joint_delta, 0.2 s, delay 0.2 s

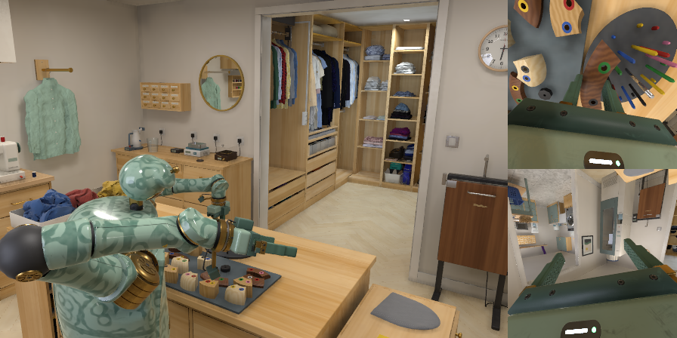R joints 53 141 -21 143 84 -22 56, 401 -354 1296, 96 6 -29, -12 97 -21, 110. L joints 89 89 -79 100 -126 111 109, 394 527 988, 1 0 -100, 72 69 1, 37. Torso joints 309. Base. Camera 151 -1141 1671, 23 95 -23, 97 -23 1

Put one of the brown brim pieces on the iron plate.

R500500500500500500499500 L444494467493540380557489 B500500500
